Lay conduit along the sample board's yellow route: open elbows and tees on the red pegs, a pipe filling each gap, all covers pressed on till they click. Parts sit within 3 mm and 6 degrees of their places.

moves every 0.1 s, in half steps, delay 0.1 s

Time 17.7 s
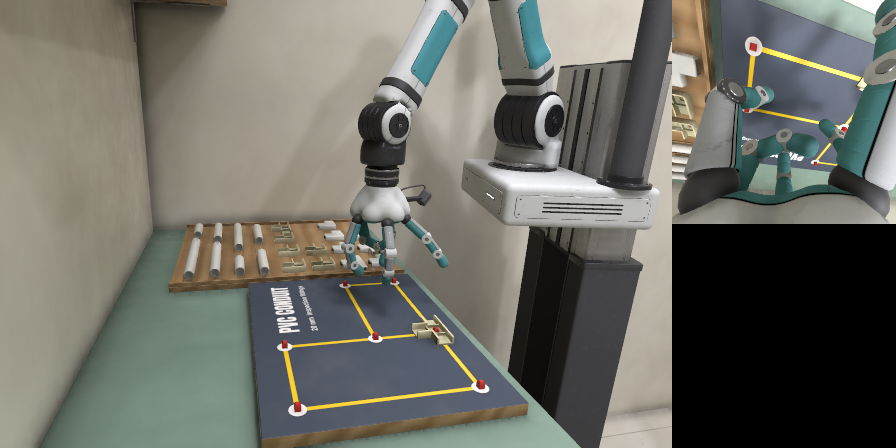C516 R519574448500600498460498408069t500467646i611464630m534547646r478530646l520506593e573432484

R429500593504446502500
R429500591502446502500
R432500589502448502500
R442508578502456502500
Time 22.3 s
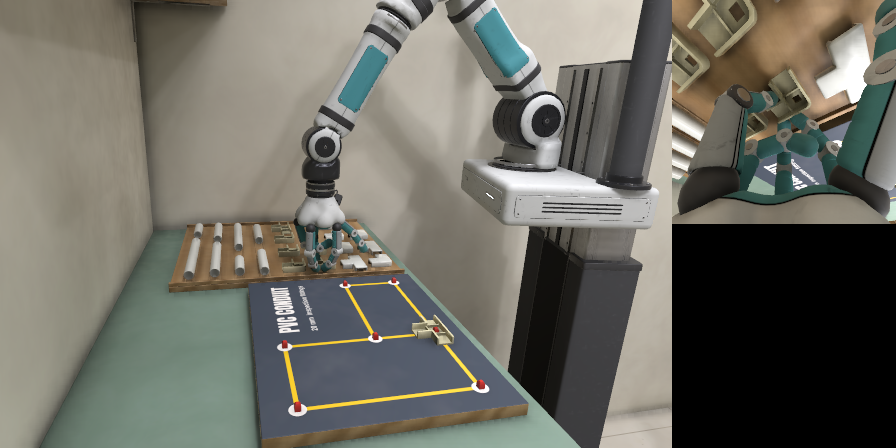C516 R494587480500600500524500403022t500475647i611464630m510513646r491513646l520506593e552442494

R504468498
R511448481
R523438459
R537452426
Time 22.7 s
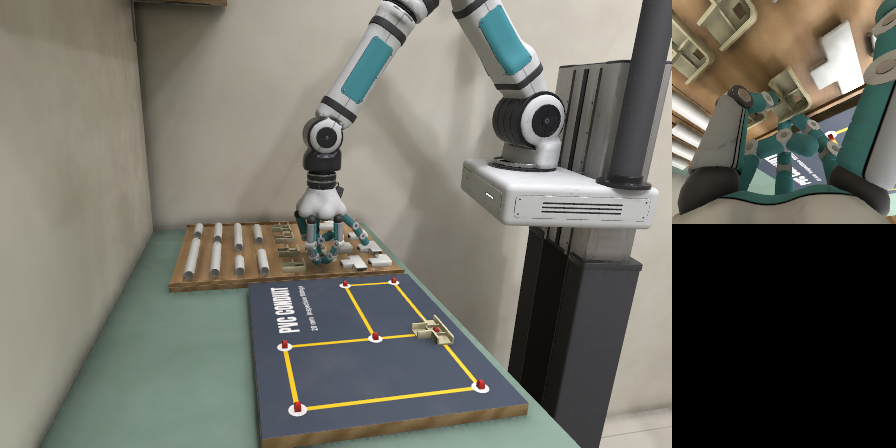C516 R495581478500600500524500403022t500475647i611464630m510513646r491513647l520506593e557438494

R549476399
R556492388
R556496386
R556498386
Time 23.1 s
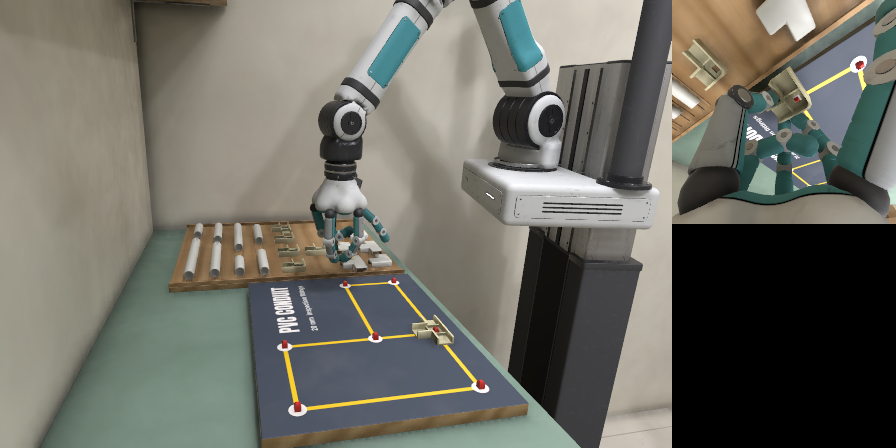C516 R505574457500600500524500403022t500475647i611464630m510513646r491513647l520506593e565435487

R556498388
R558498388
R556500386
R556500386
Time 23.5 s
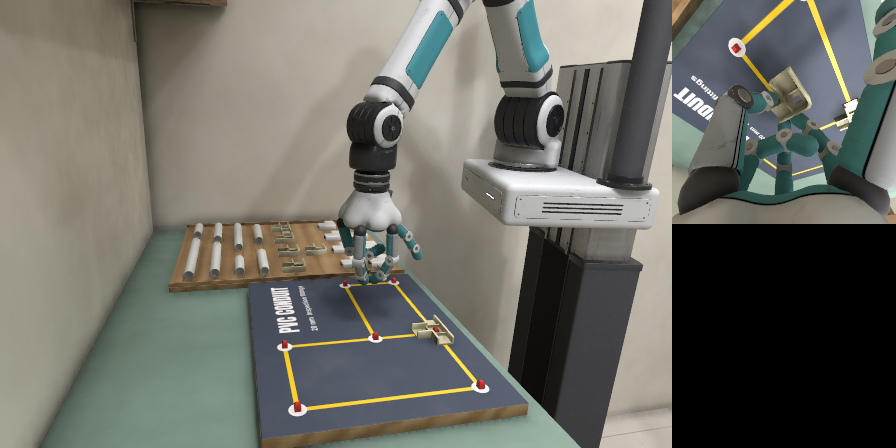C516 R517574432500600500524501403022t500475647i611464630m510513646r491513647l520506593e570436476

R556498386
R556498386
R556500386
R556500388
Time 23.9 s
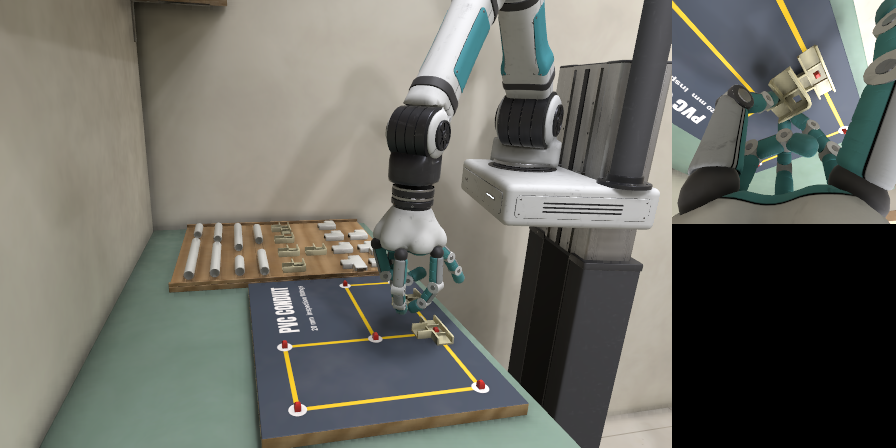C516 R529574406500600500524501403022t500475647i611464630m510513646r491513647l520506593e574440464

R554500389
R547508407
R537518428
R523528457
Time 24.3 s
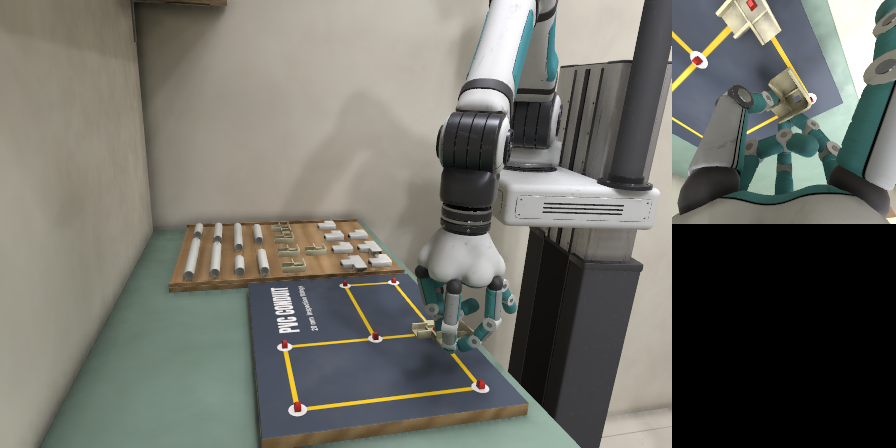C516 R541575382500600500524501403022t500475647i611464630m510513646r491513647l520506593e578447452

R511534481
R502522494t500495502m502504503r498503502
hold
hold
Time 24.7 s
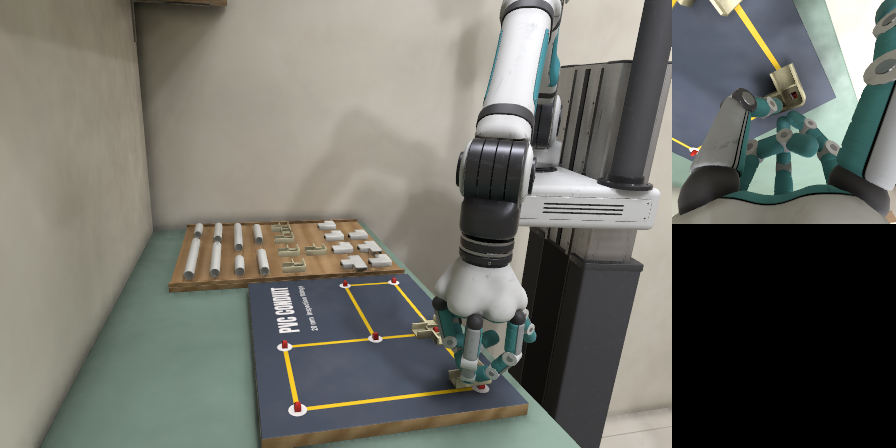C516 R544582376500600500524500403014t500480645i611464630m508510645r492510645l520506593e578452446

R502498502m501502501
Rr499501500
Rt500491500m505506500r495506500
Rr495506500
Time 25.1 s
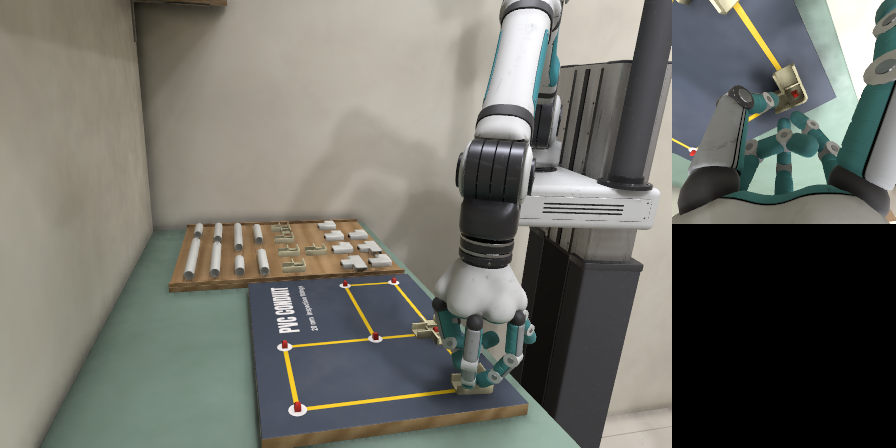C516 R544582376500600500524500403022t500476647i611464630m510513646r491513647l520506593e578452446

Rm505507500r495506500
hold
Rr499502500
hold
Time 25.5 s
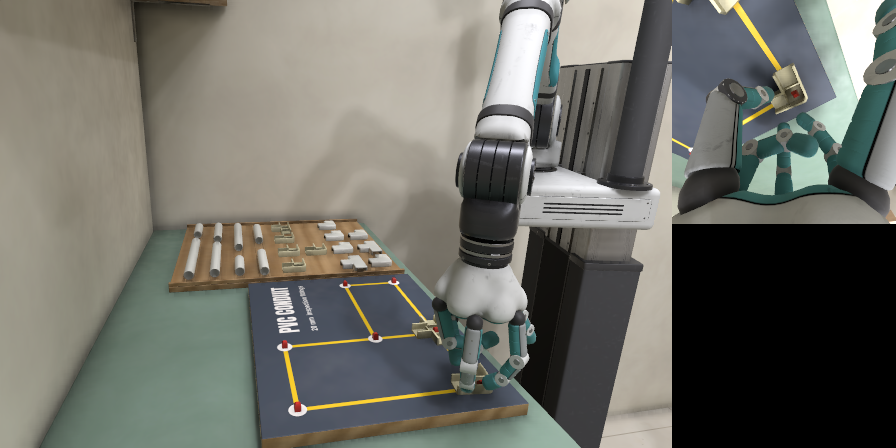C516 R544582376500600500524500403039t500467647i611464630m515521646r486519646l520506593e578452446

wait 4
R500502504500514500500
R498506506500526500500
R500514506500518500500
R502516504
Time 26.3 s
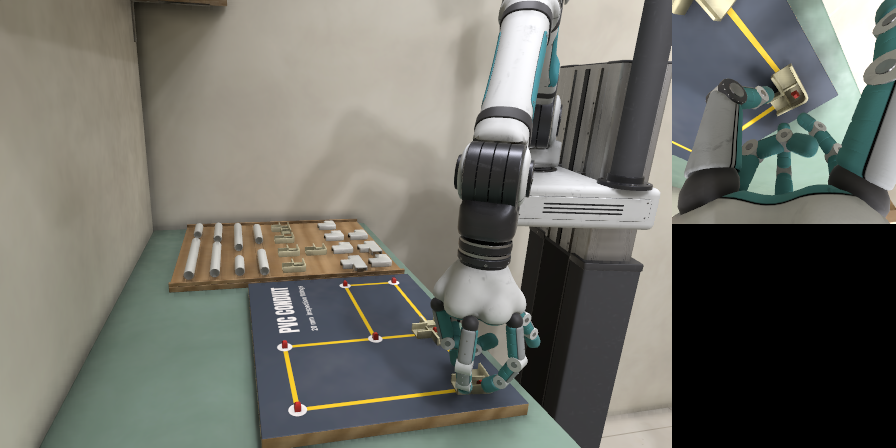C516 R544582376500600500515500401039t500467647i611464630m515521646r486519646l520506593e577453446

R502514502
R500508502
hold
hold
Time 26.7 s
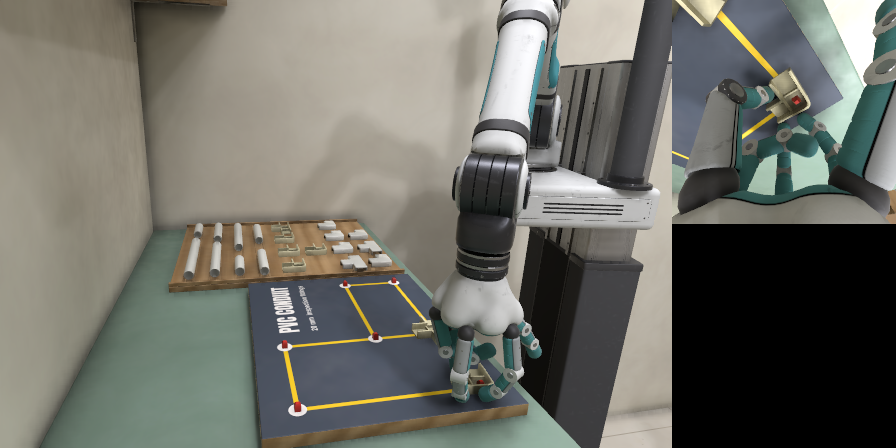C516 R544586376500600500512500401039t500467647i611464630m515521646r486519646l520506593e577454445

hold
Rt500508500m495494500r505494500
hold
Rt500507500m495494500
Rm497496500
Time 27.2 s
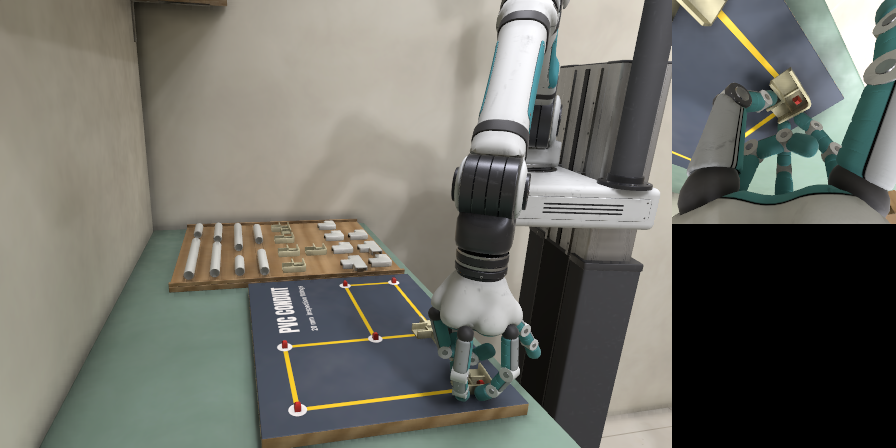C516 R544586376500600500512500401027t500474647i611464630m512516647r489515647l520506593e577454445

Rt500503499r502497499
Rt500504499m497495499r502495499
Rt500505498m497494498r503494498
Rt500506498m496492498r503493498
Rt500507497m496492496r503493497
Rm496492495r503493496
R502500502
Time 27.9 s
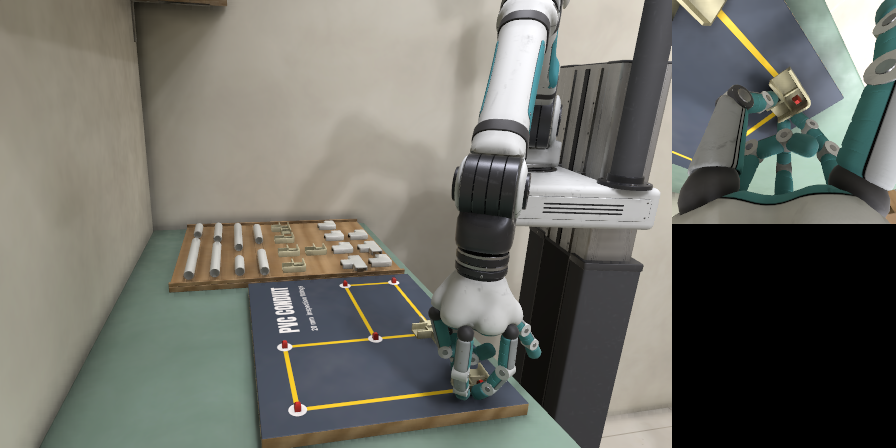C516 R544586376500600500512500401023t500474647i611464630m510513648r490513648l520506593e577454445

hold
R502498502500498500500
R502498500500488500500
R504498498500478500500
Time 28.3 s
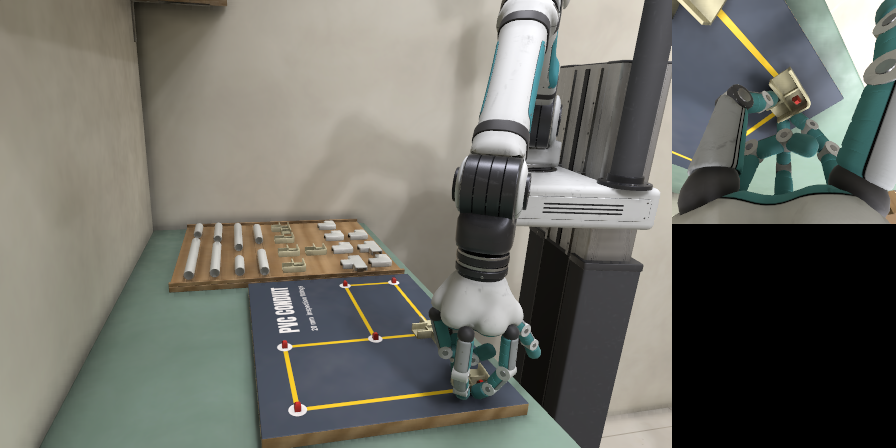C516 R544586376500600500514500401022t500474647i611464630m509513647r490512647l520506593e577454445

R504498498500482500500
hold
hold
Rt500490500m505506500r495506500
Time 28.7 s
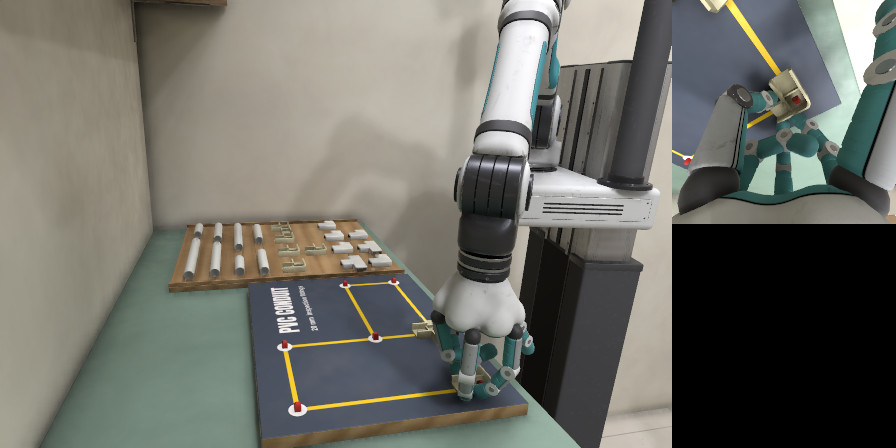C516 R544586376500600500524500403022t500474647i611464630m509513647r490512647l520506593e577455445

Rt500486499
Rt500488497m505506500r496506500
Rt500494499m505507500r496507500
Rt500502500m503504500r499503500
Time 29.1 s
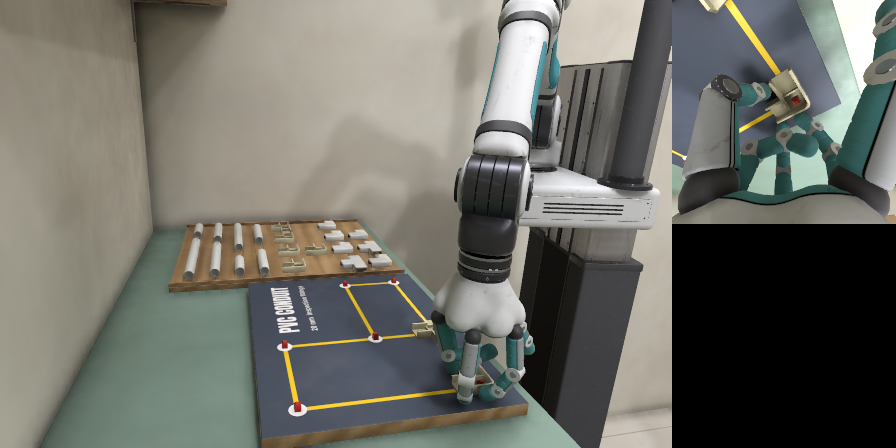C516 R544586376500600500524500403040t500462645i611464630m513518646r486518646l520506593e577455445

Rt500505501
Rt500505501r501500500
Rt500504501
hold
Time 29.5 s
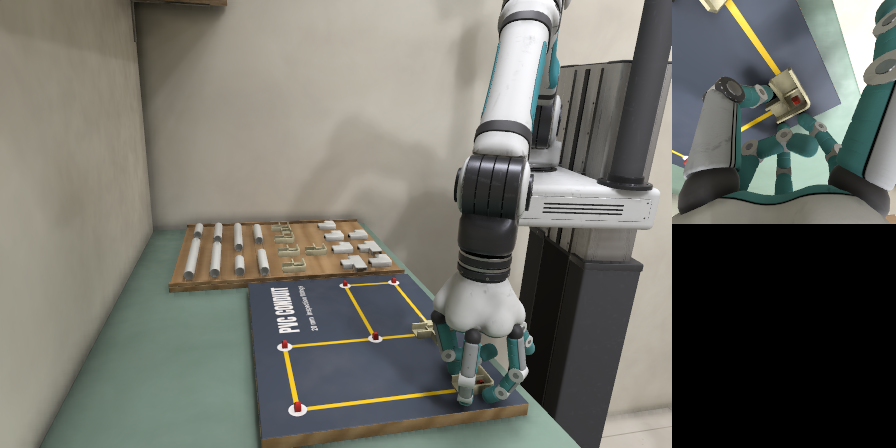C516 R544586376500600500524500403041t500466646i611464630m516522646r485520646l520506593e577455445

Rt500501500
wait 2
R500484502
R500470504
R492454522
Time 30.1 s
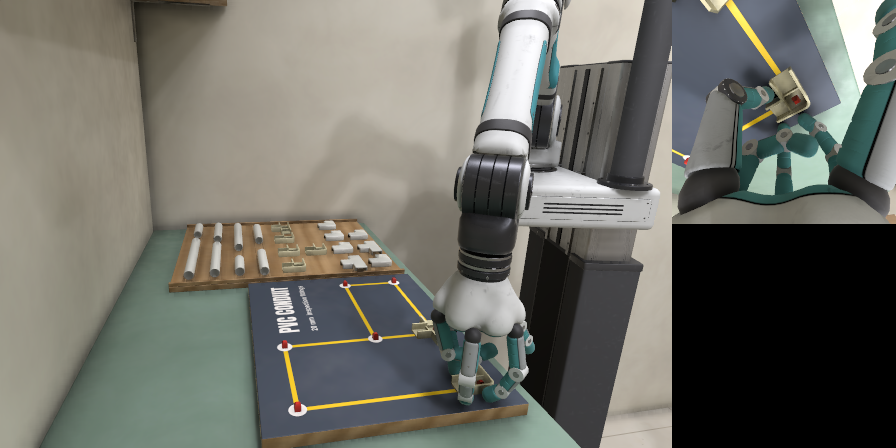C516 R544584376500600500524500403040t500467647i611464630m516522646r485520646l520506593e577453446

R483448545
R469460576
R459478603
R454490615
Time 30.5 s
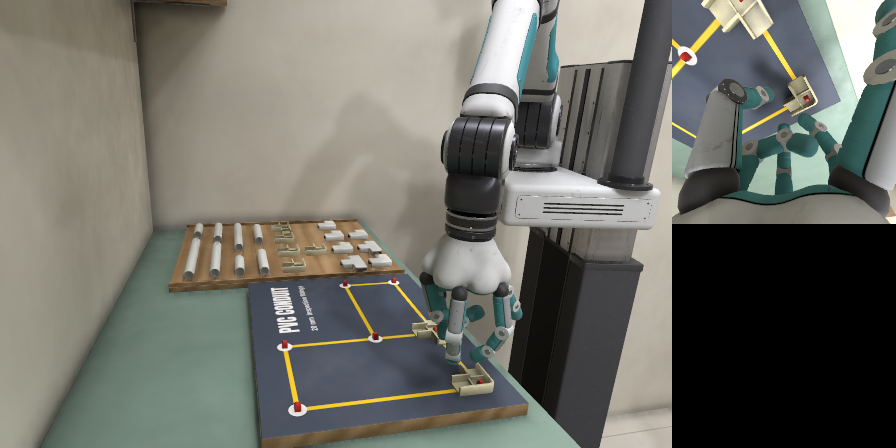C516 R540575385500600500524500403040t500467647i611464630m516522646r485520646l520506593e577446453

R454496615
R454500613
R454500613
R454498615
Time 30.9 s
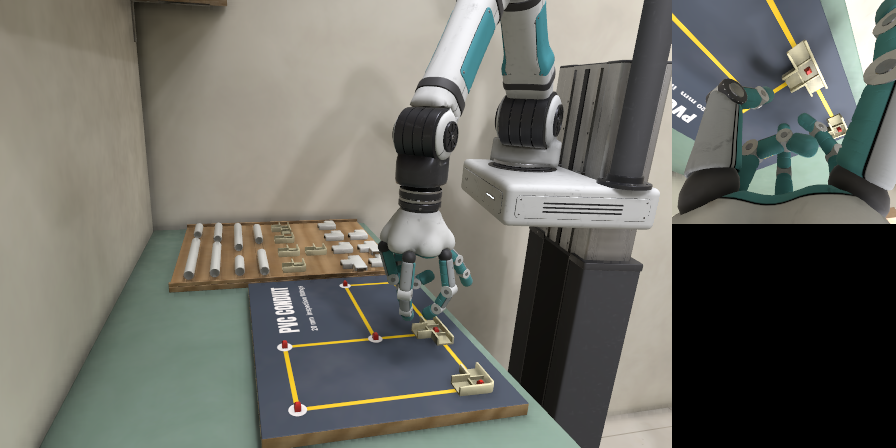C516 R529574410500600499524499403040t500467647i611464630m516522646r485520646l520506593e574439466

R454496615
R454498615
R454498615
R454498615
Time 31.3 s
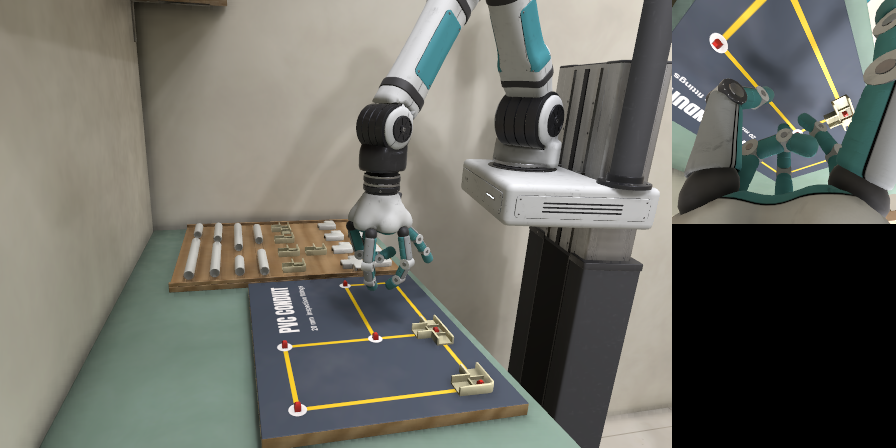C516 R518574435500600499524499403040t500467647i611464630m516522646r485520646l520506593e570435478

R452498613
R452500613
R452498615
R454498615
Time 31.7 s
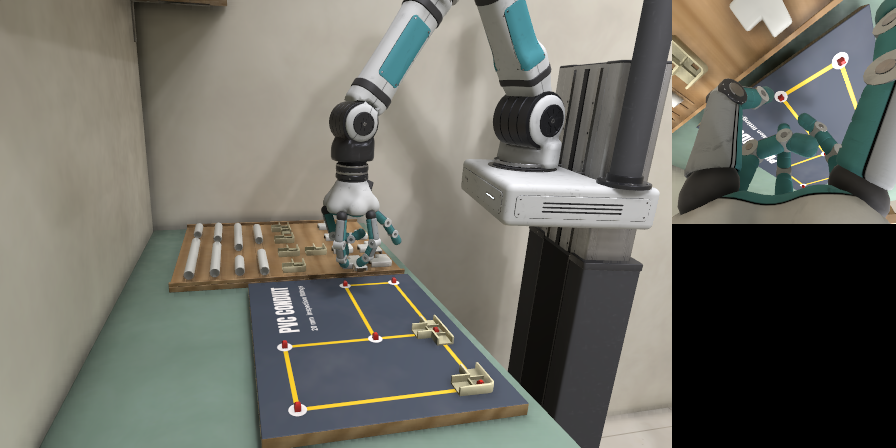C516 R507575460501600499524499403040t500467647i611464630m516522646r485520646l520506593e566434488

R454498615
R452498615
R452500611
R461508594
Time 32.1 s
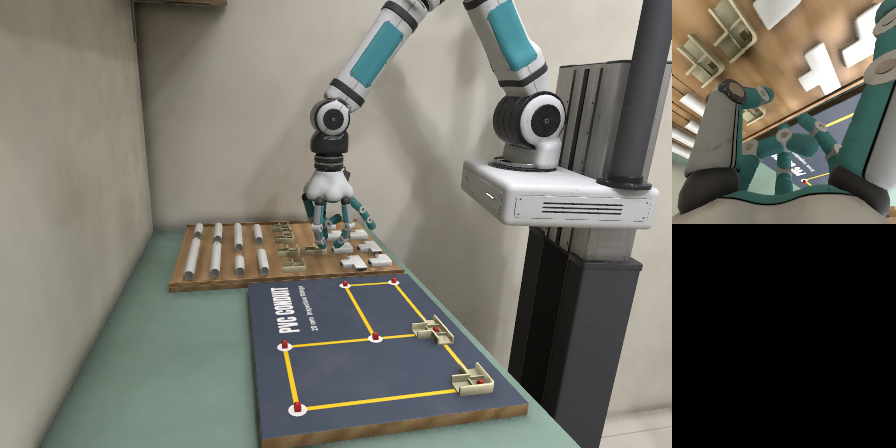C516 R496574486500600499524499403040t500467647i611464630m516522646r485520646l520506593e562434498

R471516574
R481526547
R490532523
R497520508
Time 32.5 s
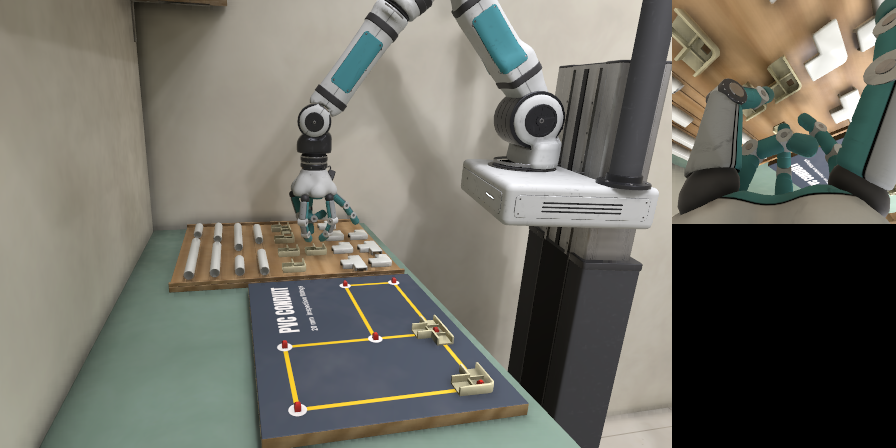C516 R489579502501600500524499403040t500467647i611464630m516522646r485520646l520506593e554439505

hold
hold
hold
R502510502
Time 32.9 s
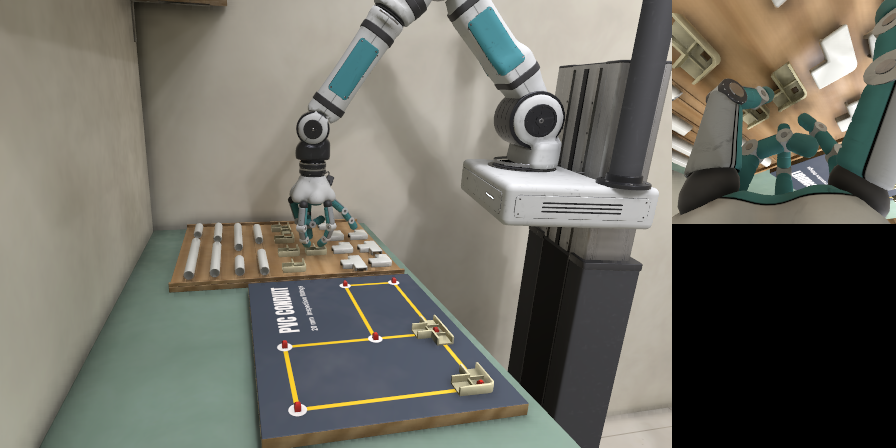C516 R489581503500600500524500403040t500467647i611464630m516522646r485520646l520506593e553439505

R502520504
R502522504
R502518502
R504514502
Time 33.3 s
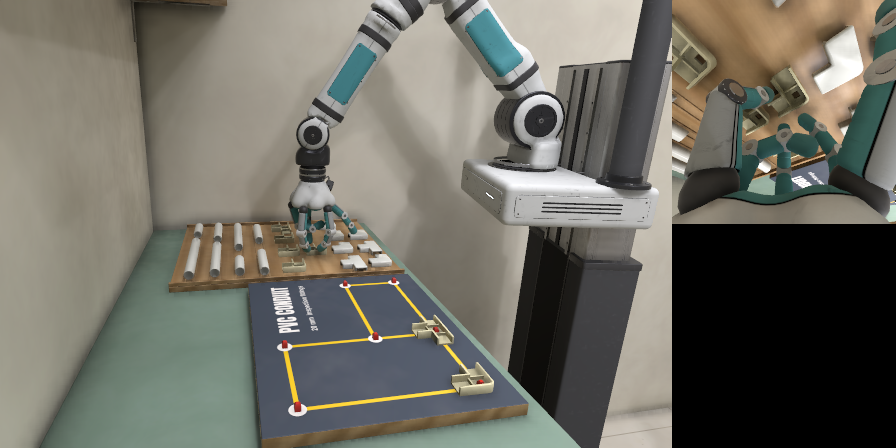C516 R489585503500600500524500403040t500467647i611464630m516522646r485520646l520506593e551441505

R504508502
hold
hold
hold
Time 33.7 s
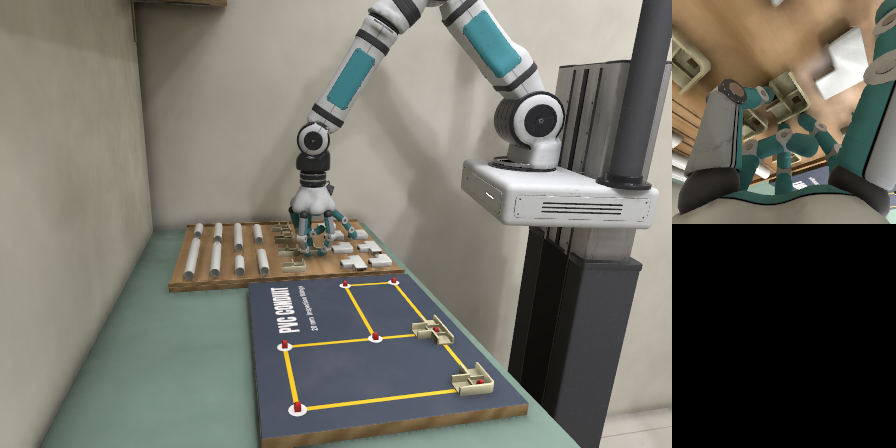C516 R489587503500600500524500403040t500467647i611464630m516522646r485520646l520506593e550442505

Rt500508500m495494500r505494500
hold
Rm495494500r504494500
Rm497495500
Rt500502500r502497500
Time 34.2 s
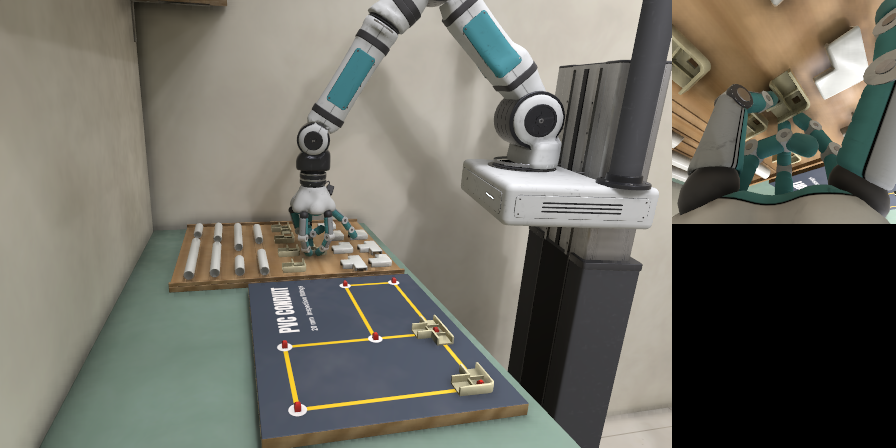C516 R489587503500600500524500403027t500474647i611464630m511516647r489515647l520506593e550442505

Rt500503499m498496500r503495499
Rt500504499m497494499r504494498
Rt500505498m496493498r504493497
Rt500507498m495492497
Rt500508496m495492495r503494496
hold
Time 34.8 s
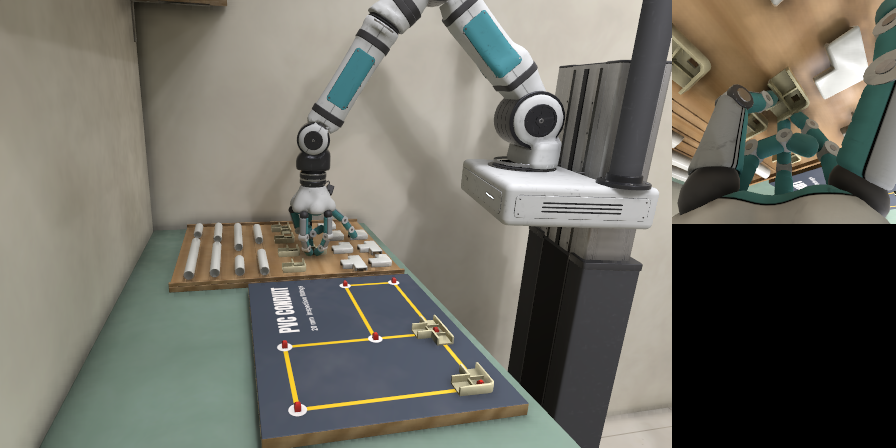C516 R489587503500600500524500403023t500474647i611464630m510513648r491513647l520506593e550442505

hold
R502486502
R504470498500498500500
R515450487500486500500
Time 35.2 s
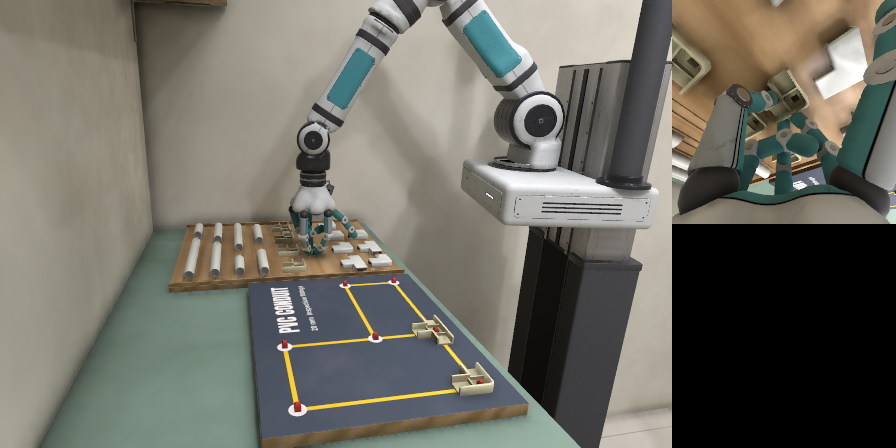C516 R489585503500600500524500403022t500474647i611464630m509513647r491512646l520506593e552441505

R530440470500470500500
R552452447500448502500
R571476429500430500500
R580490419500422498500
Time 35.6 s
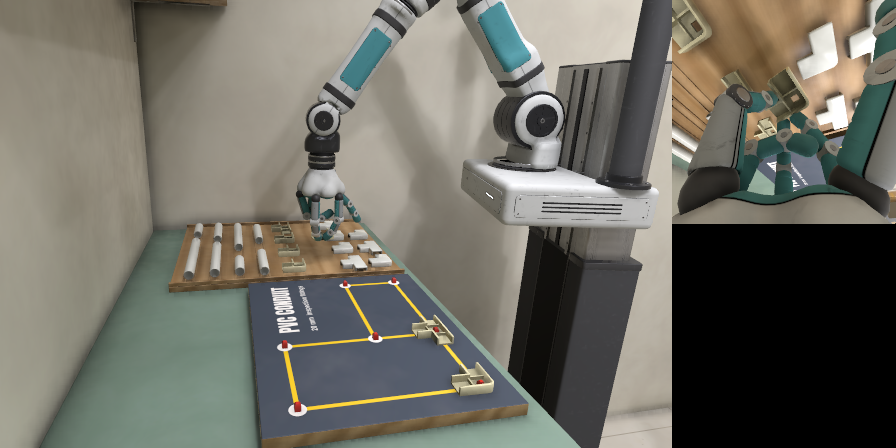C516 R496575496499600500546501411022t500474647i611464630m509512647r491512646l520506593e561434502

R580496417498420500500
R580498419498422500500
R580500419498422498500
R580500419498420498500
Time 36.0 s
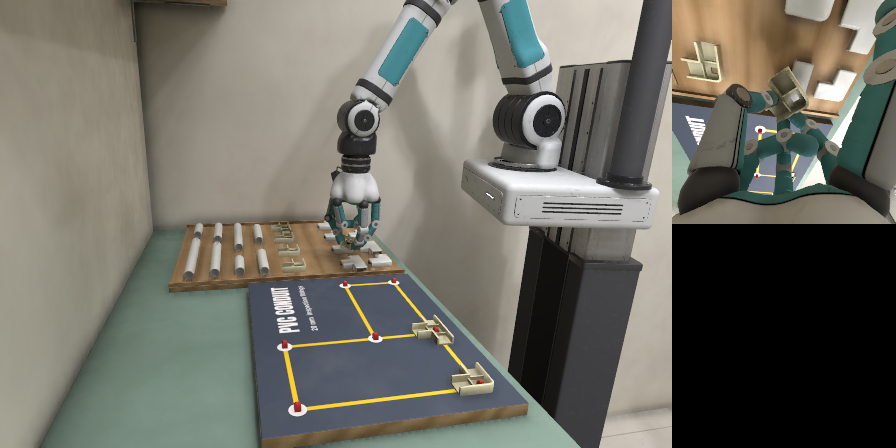C516 R513574478499600500588501453022t500474647i611464630m509512647r491512646l520506593e572430496

R578500421498422500500
R567508432498434500500
R554518450498450500500
R532530470498470500500
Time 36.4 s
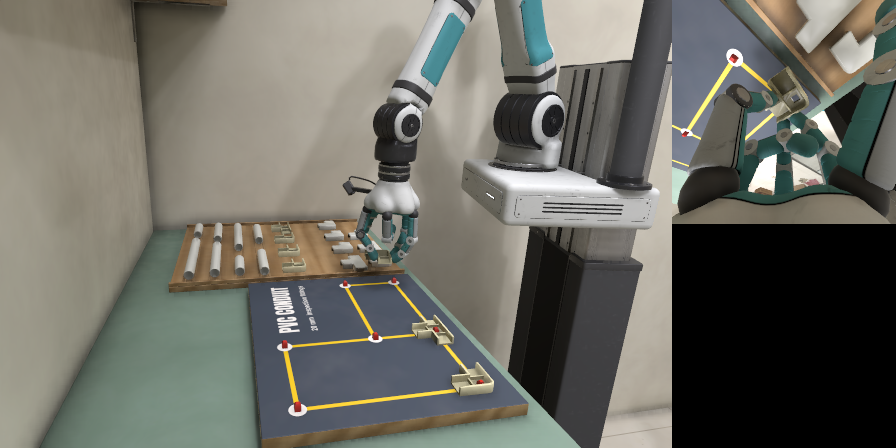C516 R530575461499600500600501509022t500474647i611464630m509512647r491512646l520506593e579428490

R515536485500484498500
R504522494
R502506500
hold
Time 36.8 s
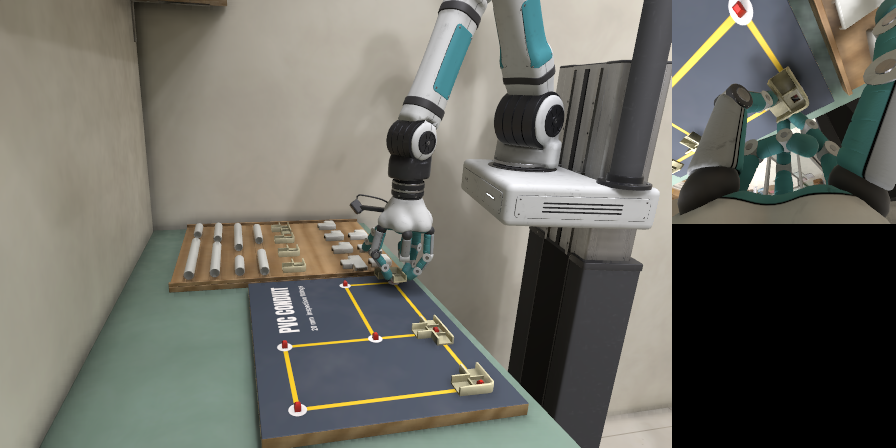C516 R534582456500600501597500524022t500474647i611464630m509512647r491512646l520506593e575430485

hold
R504504502500502504500
R506510504502502506500
R506514504
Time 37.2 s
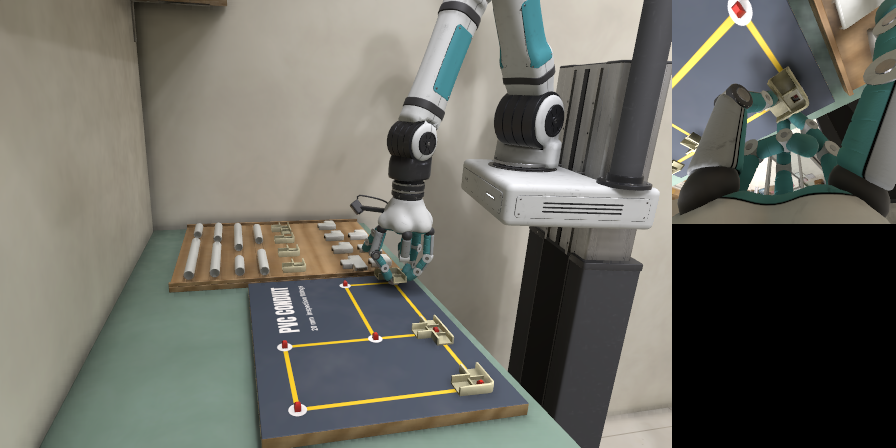C516 R534582456499600500597501524022t500474647i611464630m509512647r491512646l520506593e575430485

R502512502
R502510500
R502508500
hold
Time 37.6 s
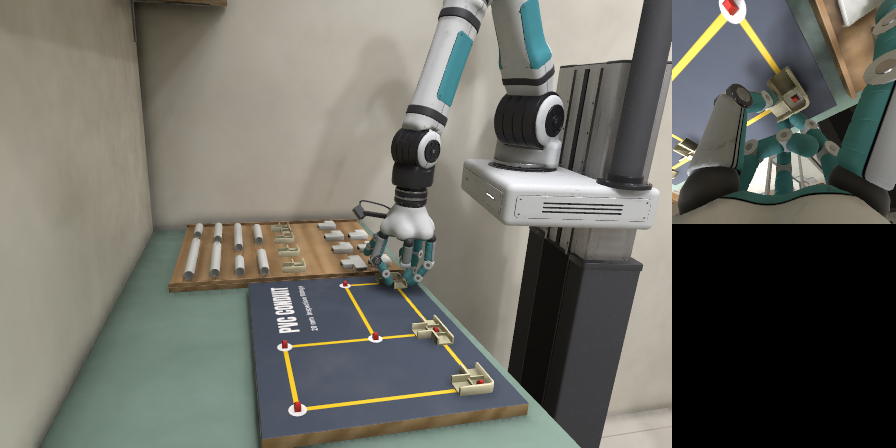C516 R535585457497600501597502523022t500474647i611464630m508512647r491512646l520506593e574432483

hold
Rt500492500m505506500r495506500
Rt500487499
Rt500485499m505506500r495506500
